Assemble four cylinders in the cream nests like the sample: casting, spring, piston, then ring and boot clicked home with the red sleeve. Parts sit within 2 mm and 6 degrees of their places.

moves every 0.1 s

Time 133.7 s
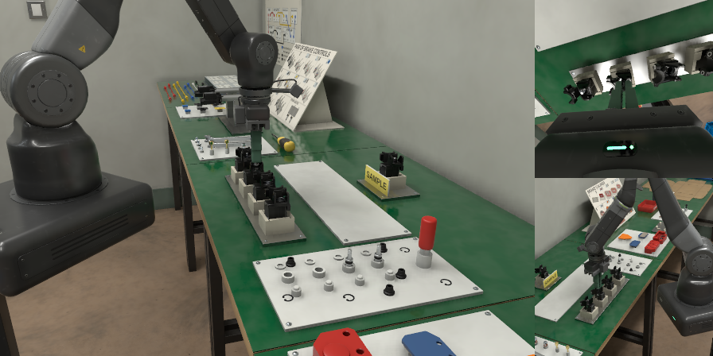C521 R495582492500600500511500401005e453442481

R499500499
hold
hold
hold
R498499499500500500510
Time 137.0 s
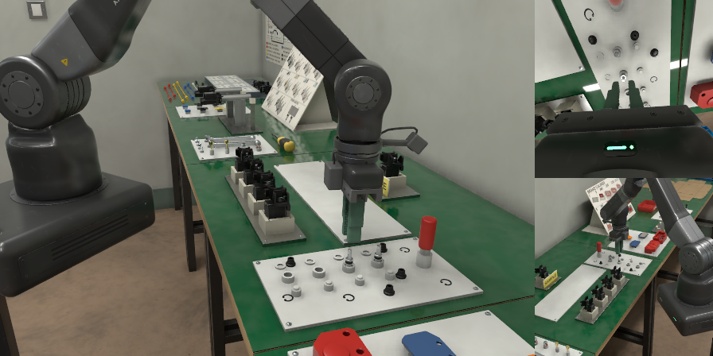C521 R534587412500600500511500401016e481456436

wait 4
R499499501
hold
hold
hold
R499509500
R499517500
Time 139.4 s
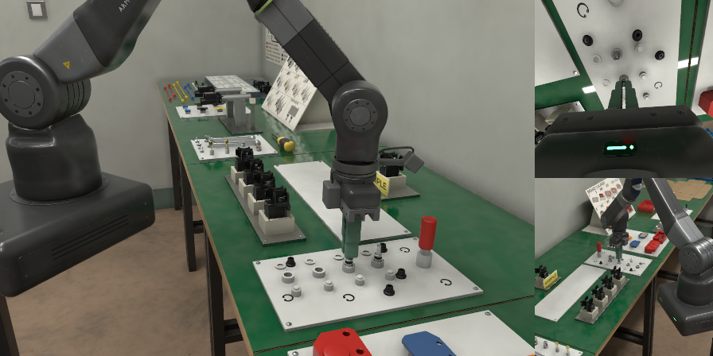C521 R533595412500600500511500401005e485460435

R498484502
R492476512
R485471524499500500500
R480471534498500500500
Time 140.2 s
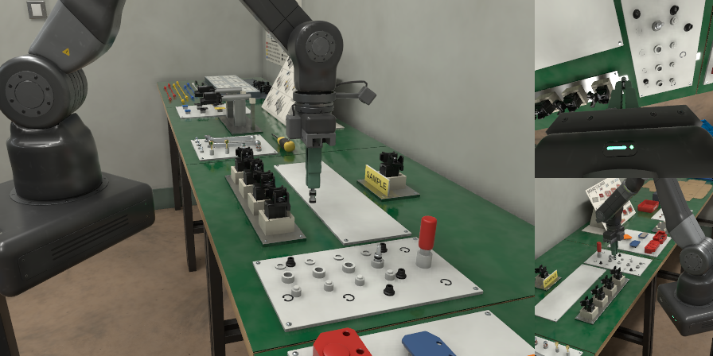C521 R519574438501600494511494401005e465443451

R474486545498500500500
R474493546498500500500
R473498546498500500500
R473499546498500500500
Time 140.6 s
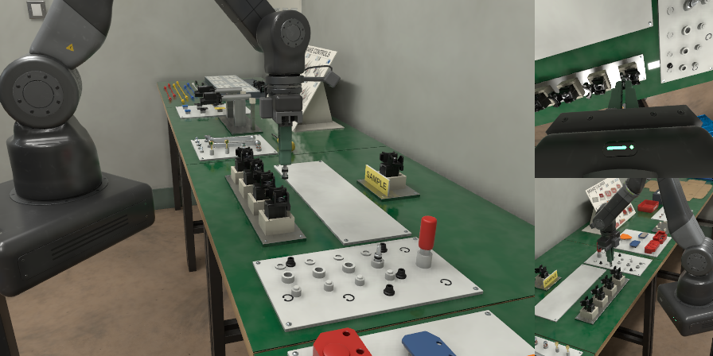C521 R508571458501600490511490401005e455438461

R475501544498500500500
R480507534499500500500
R487513522499500500500
R494515510
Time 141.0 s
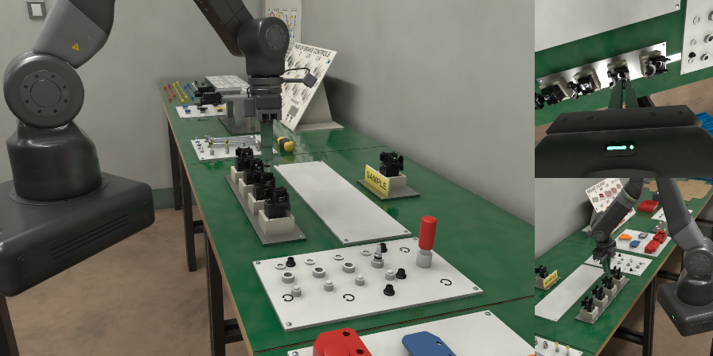C521 R501575471501599487511487401005e451438470

R498514502
R499511499
R500509499
R499506499
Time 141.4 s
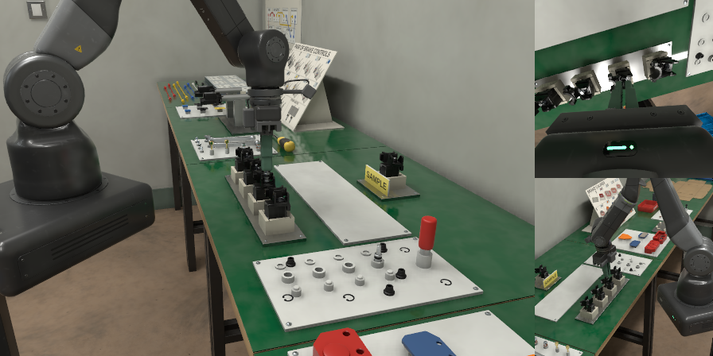C521 R501580471501599488511488401005e456441473

R499503499
R499502500502500500500
R500501500505500500500
R500500499508500501500
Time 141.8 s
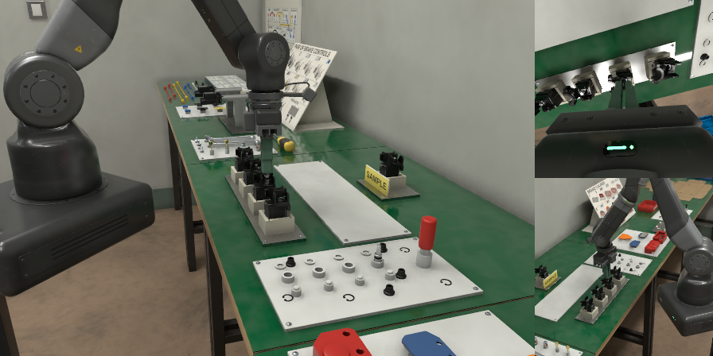C521 R501581471501600493511493401005e457441472

R499501498509500501500
R499502498506500501500
R499502499
R499501500
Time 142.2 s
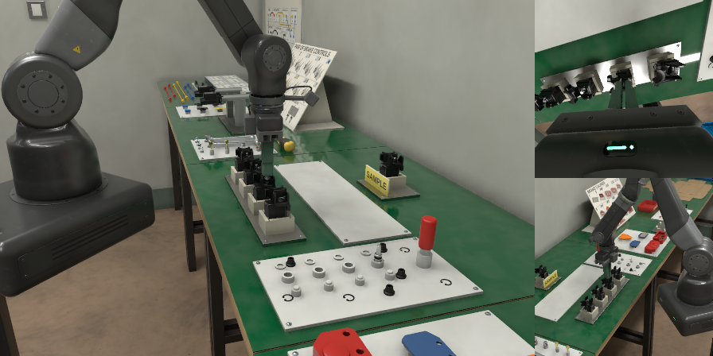C521 R501582471500600500511500401005e458441469

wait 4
R498500499
hold
hold
hold
R499499500500500500510
R499499500500500500508
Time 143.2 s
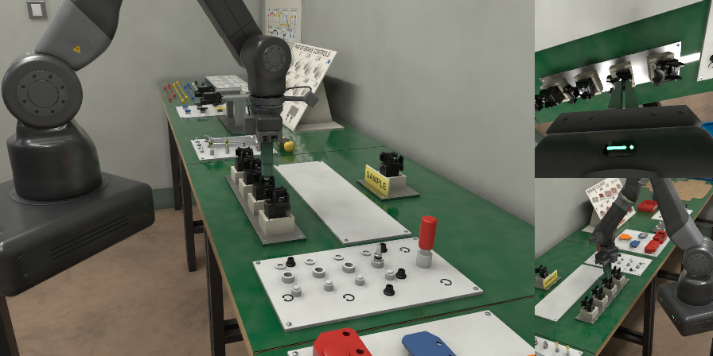C521 R501582470500600500511500401005e458441469

hold
hold
hold
hold
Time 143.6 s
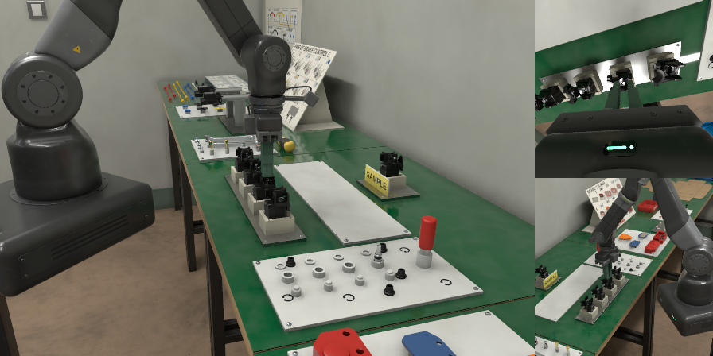C521 R501582470500600500511500401013e458441469

R501496498500500500503
R504491494
R512490485
R522494473
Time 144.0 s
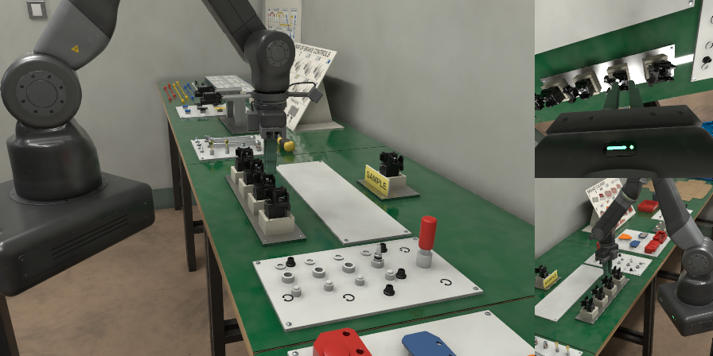C521 R504579467500600500511500401016e458440467

R528499465
R531501462
R532503461
R531505461
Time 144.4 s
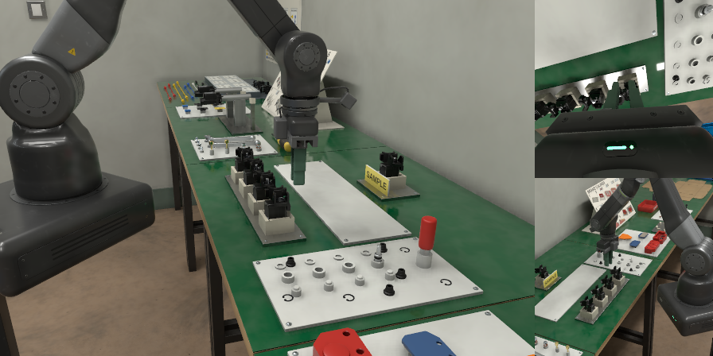C521 R517580451499600500511500401016e466444458

R531507461
R531507462
R531507462
R531508462
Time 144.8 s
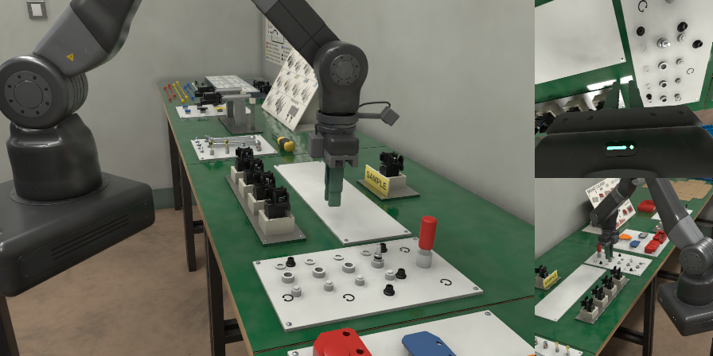C521 R531583434499600500511500401016e477451448

R530508463
R529507465
R523506471
R516504480
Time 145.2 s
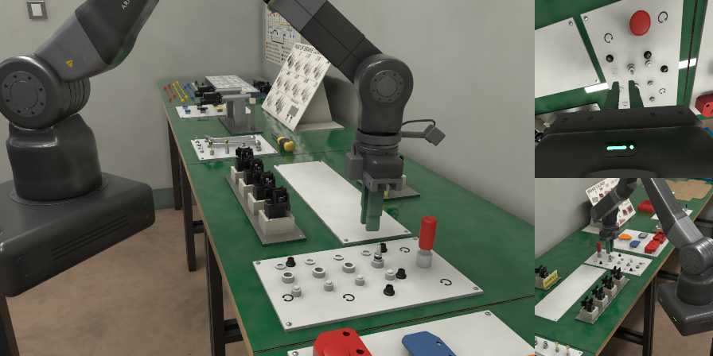C521 R544587418499600500511500401016e485459440

R509502489
hold
hold
R499499500
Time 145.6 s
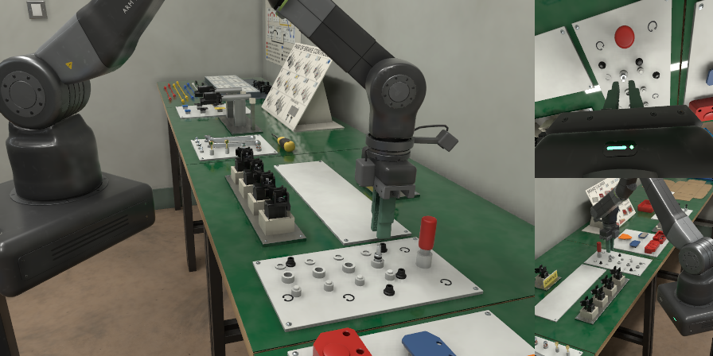C521 R546587415500600500511500401016e486461438

R499499500
hold
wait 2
R499508500
R499517500
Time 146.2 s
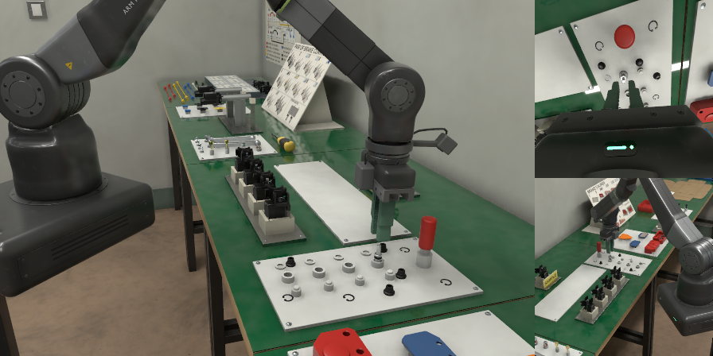C521 R546590415499600500511500401016e487462438

R499518500
R499513500500500499500
R499507501
hold
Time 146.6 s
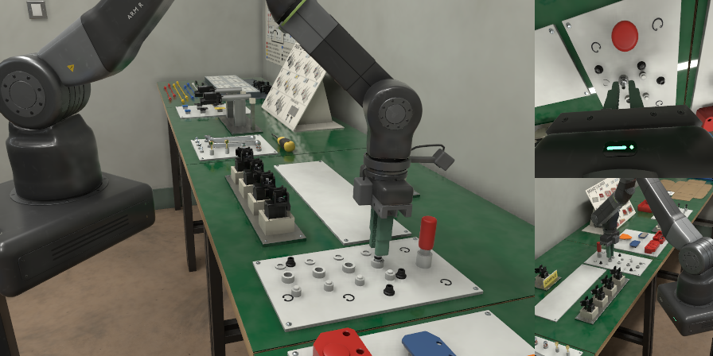C521 R546595415500600500511500401016e490465438

R499499500
R499499500500500500484
R499499500
hold
hold
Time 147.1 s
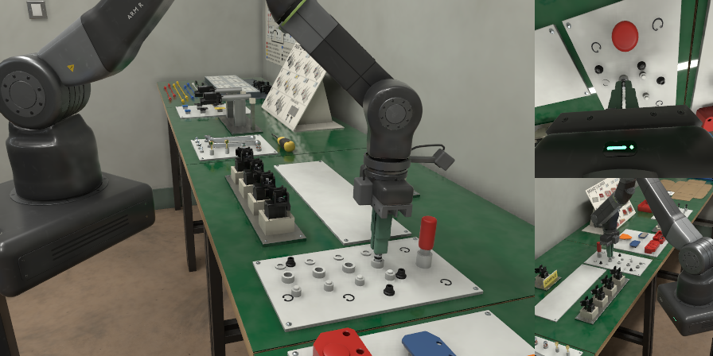C521 R546595415500600500511500401005e490465438

hold
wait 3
R499492500
R497484501
R489478508499500500500
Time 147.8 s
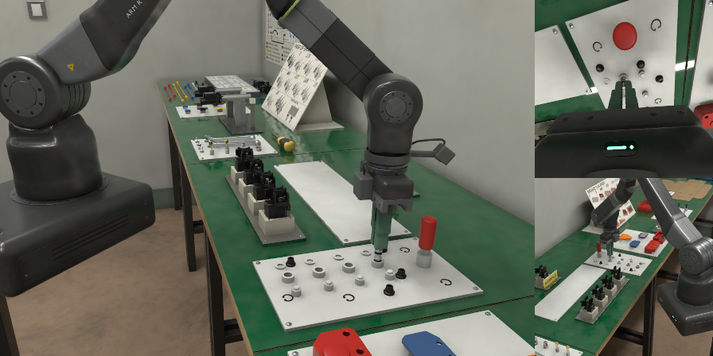C521 R546592415500600500511500401005e488463438

R480476517498500500500
R472478524498500500500
R466482528497500500500
R464484530497500500500
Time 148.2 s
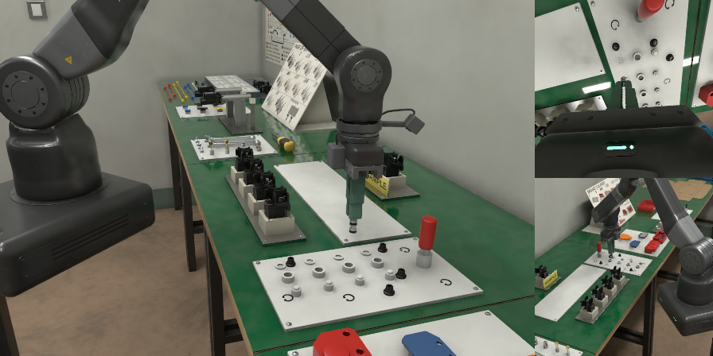C521 R535583425500600496511496401005e478452445

R464484530497500500500
R464485530497500500500
R464485530497500500500
R464485529497500500500
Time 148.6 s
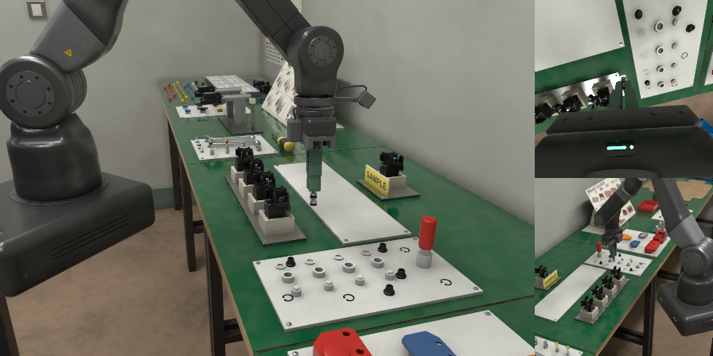C521 R519576439501600491511491401005e465443454

R466488528498500500500
R472497523498500500500
R480506516
R490512508
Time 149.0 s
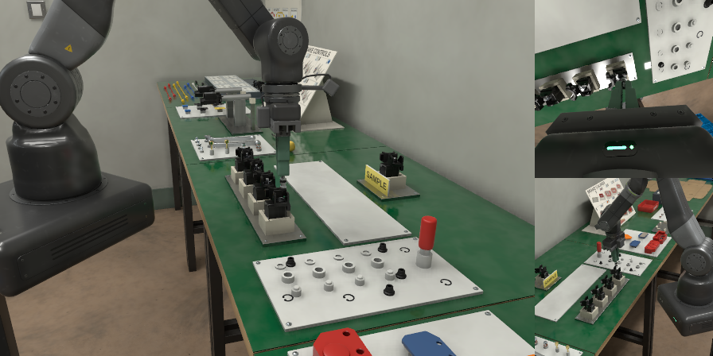C521 R507574449501599488511488401005e457439459

R496514502
R499511500
R499508500
R499505500
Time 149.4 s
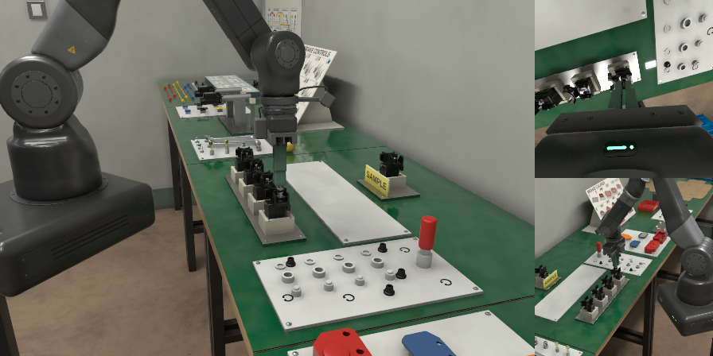C521 R507580449501599488511488401005e461441461

R499504500
R499502500502500500500
R499501500504500500500
R499501499507500500500
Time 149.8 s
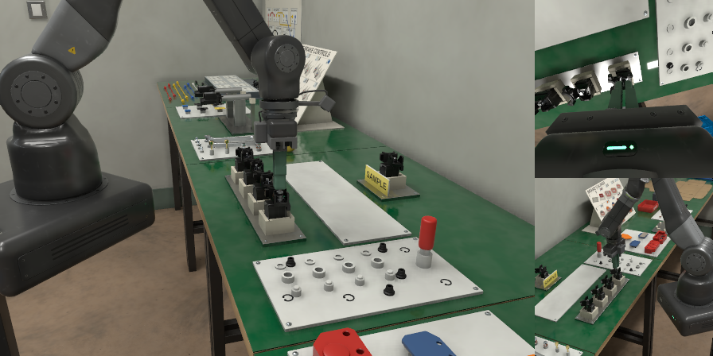C521 R507581449501600491511491401005e462442460

R499501498509500501500
R500501498506500501500
R500502499
hold
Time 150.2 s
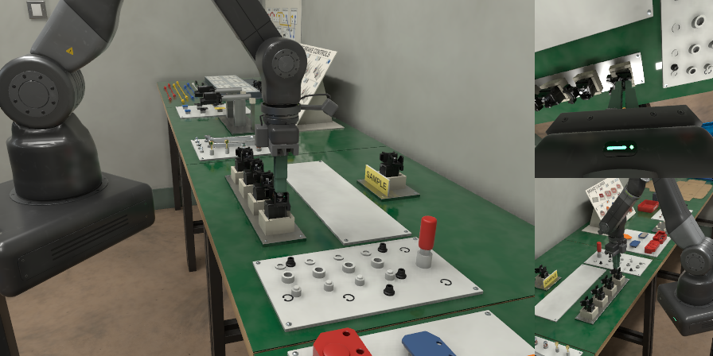C521 R507582449500600500511500401005e463442457

hold
hold
R498499500500500500510
R498499500500500500508
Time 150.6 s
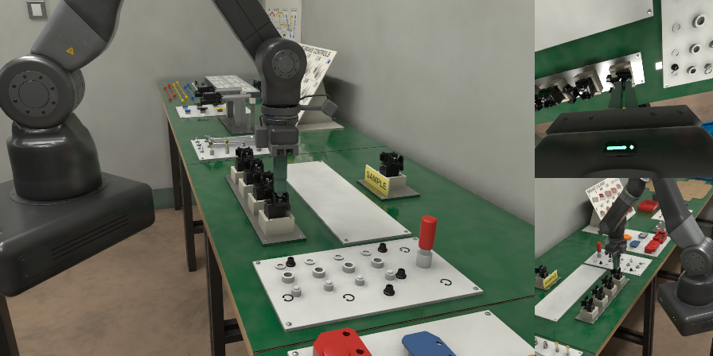C521 R507582449500600500511500401005e463442457

hold
hold
hold
hold
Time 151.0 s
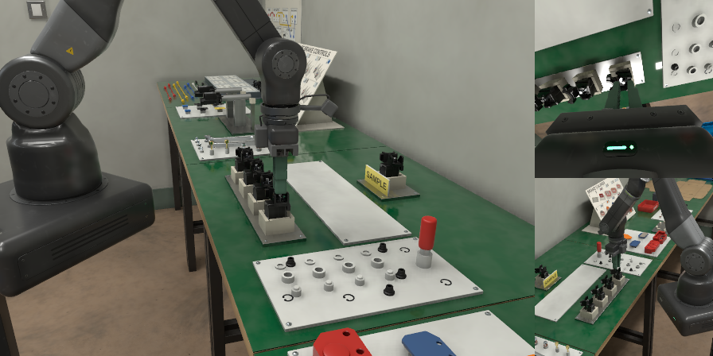C521 R507582449500600500511500401013e463442457

R500496497500500500510
R503491493
R508491482500498499500
R513497467500497500500
